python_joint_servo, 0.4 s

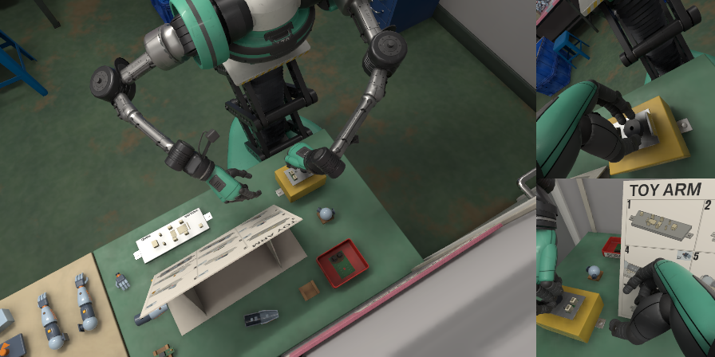R joints -32 58 33 129 88 -47 25, 403 -262 152, 1 65 -76, 100 -1 0, 26, tips 15 18 124, 15 76 125, 6 43 74, -10 40 66, -21 39 59. L joints 88 -2 -91 61 115 -96 -108, 408 -94 104, 2 1 -100, 99 15 2, 22, tips 18 -26 124, 24 -63 125, 6 -64 125, -10 -41 60, -21 -40 54. Torso joints 227. Base. Camera 789 -367 1070, -38 15 -91, 49 87 -6
right.servo_j([-0.567, 1.011, 0.571, 2.256, 1.530, -0.825, 0.431])
right.gripper.move(0.026)
right.move_thumb(0.015, 0.018, 0.124)
right.move_index(0.015, 0.076, 0.125)
right.move_middle(0.006, 0.043, 0.074)
right.move_ring(-0.010, 0.040, 0.066)
right.move_little(-0.021, 0.039, 0.059)
left.servo_j([1.528, -0.028, -1.592, 1.067, 2.005, -1.672, -1.879])
left.gripper.move(0.022)
left.move_thumb(0.018, -0.026, 0.124)
left.move_index(0.024, -0.063, 0.125)
left.move_middle(0.006, -0.064, 0.125)
left.move_ring(-0.010, -0.041, 0.060)
left.move_little(-0.021, -0.040, 0.054)
torso.move(0.227)
base.move(0.000, 0.000, 0.000)

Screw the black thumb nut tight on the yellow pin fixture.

right.servo_j([-0.568, 1.008, 0.576, 2.257, 1.533, -0.828, 0.429])
right.move_index(0.015, 0.075, 0.125)
right.move_middle(0.007, 0.043, 0.075)
right.move_little(-0.021, 0.039, 0.060)
left.servo_j([1.522, 0.304, -1.596, 1.515, 1.919, -1.106, -1.034])
left.gripper.move(0.031)
left.move_thumb(0.016, -0.022, 0.124)
left.move_index(0.023, -0.067, 0.125)
left.move_middle(0.006, -0.068, 0.125)
left.move_little(-0.021, -0.040, 0.055)
